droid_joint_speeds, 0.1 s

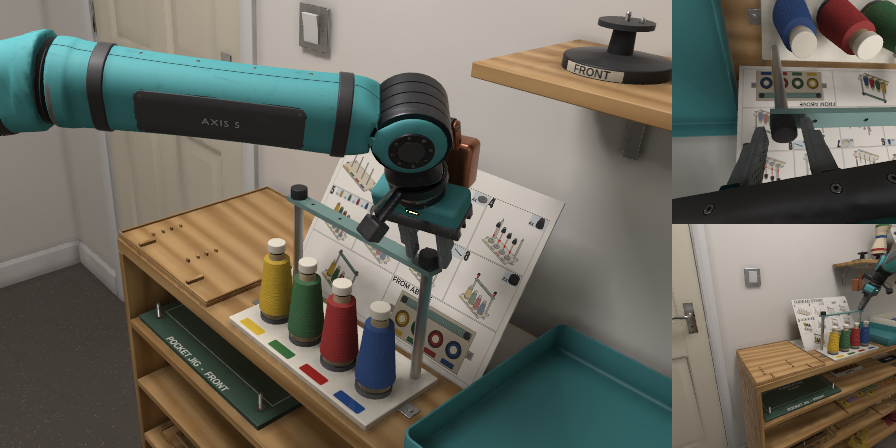R joints 59 6 88 22 72 -63, 502 -567 222, 43 -1 -90, 1 100 0, 36. Camera -222 -841 648, 77 44 -46, 52 -86 4

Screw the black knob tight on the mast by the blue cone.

[0.03, 0.11, -0.15, 0.07, 0.32, -0.50, 0.67]
